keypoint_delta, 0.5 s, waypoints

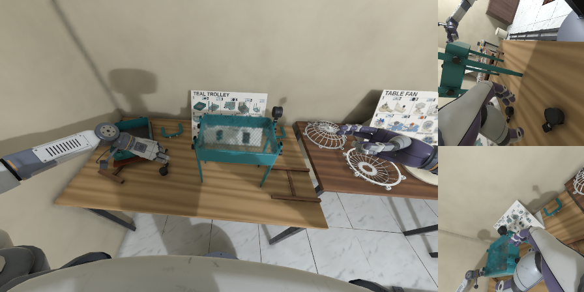R 359 277 269, -100 0 8, 8 34 94, 79, tips 15 0 124, 24 93 125, 6 94 126, -10 40 66, -22 39 60. L -273 544 400, 18 89 42, -93 2 36, 52, tips 15 -13 125, 24 -80 126, 6 -81 125, -10 -40 66, -22 -39 59. Base. Head 5 49. Camera 678, 0 76 65, 100 0 0

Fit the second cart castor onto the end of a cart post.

R500500500500499495500502504t500499500i500500500m500501500r500500500l500500500 L481579495506497505502500496t500500500i500500500m500500500r500501500l500500500 B500500500 E500500
